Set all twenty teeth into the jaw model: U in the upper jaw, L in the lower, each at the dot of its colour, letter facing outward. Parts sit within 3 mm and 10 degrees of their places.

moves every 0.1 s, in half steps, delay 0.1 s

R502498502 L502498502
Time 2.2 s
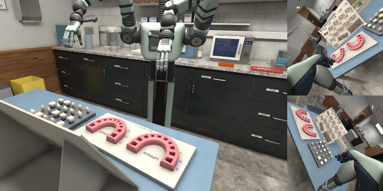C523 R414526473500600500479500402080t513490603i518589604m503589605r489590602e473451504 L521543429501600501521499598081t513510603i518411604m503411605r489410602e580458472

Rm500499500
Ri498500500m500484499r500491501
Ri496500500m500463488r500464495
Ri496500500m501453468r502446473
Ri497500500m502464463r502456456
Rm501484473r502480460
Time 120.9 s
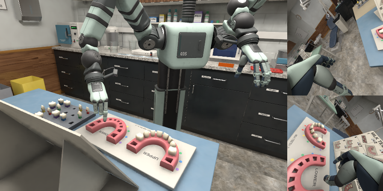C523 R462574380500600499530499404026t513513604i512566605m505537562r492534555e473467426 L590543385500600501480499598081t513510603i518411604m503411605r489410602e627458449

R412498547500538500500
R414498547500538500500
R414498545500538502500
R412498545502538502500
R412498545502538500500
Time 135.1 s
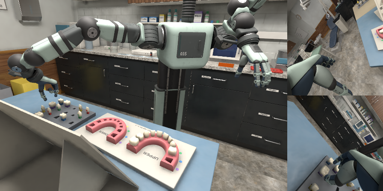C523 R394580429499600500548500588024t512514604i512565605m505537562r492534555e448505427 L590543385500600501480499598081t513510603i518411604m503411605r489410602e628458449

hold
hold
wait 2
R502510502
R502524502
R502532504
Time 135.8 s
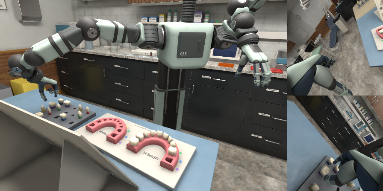C523 R393582429499600500548500588024t512514604i512565605m505537562r492534555e447507427 L590543385500600501480499598081t513510603i518411604m503411605r489410602e628458449

R502530504
R504524504
R504514502
R502506502
hold
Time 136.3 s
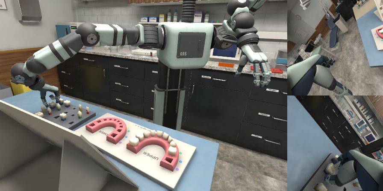C523 R394589429499600500548500588024t512514604i512565605m505537562r492534555e447511428 L590543385500600501480499598081t513510603i518411604m503411605r489410602e628458449

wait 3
Rt500504500i500496500
Rt500505500i500495500
Rt500505500i500494500
Rt500504500i500494500
Rt500504500i500494500
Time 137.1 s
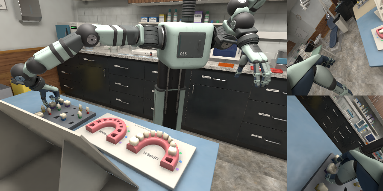C523 R393589429499600500548500588018t512518604i512560605m505537562r492534555e446512428 L590543385500600501480499598081t513510603i518411604m503411605r489410602e628458449

Rt500504500i500496500
R504488502t500504499i501495499
R504474502t501509498i502490497m500500498r500500498
R506456500500498500500t501514496i502485495m500500497
R510438498500494500500r500500497
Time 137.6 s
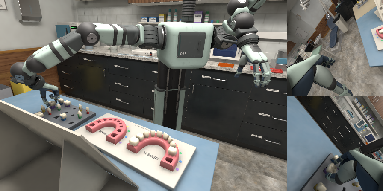C523 R394586429499600500548500588014t513520604i513557605m505537561r492534554e447508427 L590543385500600501480499598081t513510603i518411604m503411605r489410602e628458449

R528432486500488500500t501515496i502486496m500500497
R552434469500482500500r500500498
R574450455500476500500m500500497r500500498
R585472447500472500500
R591488443500468500500m500500497r500500498
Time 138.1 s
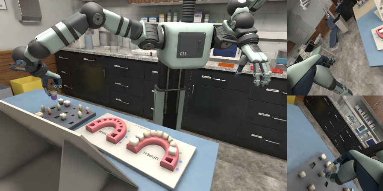C523 R403572422499600500536501593013t512520604i513556605m505537557r492534551e456492422 L590543385500600501480499598081t513510603i518411604m503411605r489410602e628458449

R591494441500468500500
R591496441500468500500t502515496m500500498r500501498e568466471
R591498443500468500500e570472471
R593498443500468498500
R593498443500470498500m500501499r500501499
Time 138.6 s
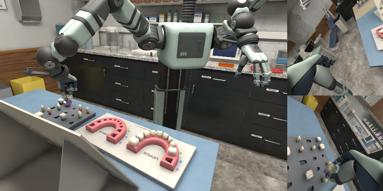C523 R427570406499600499507501600013t513521604i513556605m505537554r492535549e474480415 L590543385500600501480499598081t513510603i518411604m503411605r489410602e627458449

R591498441500470500500
R589498441500468500500
R591496443500468500500
R591496443500468500500
R591498443500468500500
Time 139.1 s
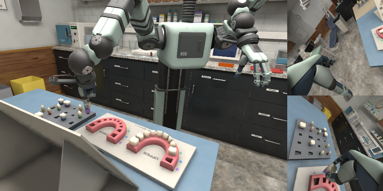C523 R451570389499600499478500597014t513521604i513556605m505538553r492536548e492477410 L590543385500600501480499598081t513510603i518411604m503411605r489410602e627458449

R591498441498468498500
R591498441498468498500
R591496441500468500500
R591498443500468500500
R591498443500468500500
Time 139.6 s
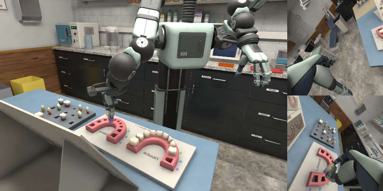C523 R478569371499600499447500585014t513521604i513556605m505538553r492536548e514481406 L590543385500600501480499598081t513510603i518411604m503411605r489410602e627457449

R591496443500468500500
R591498443498468500500
R589498441498470500500
R589498441500470500500
R587500443500472500500
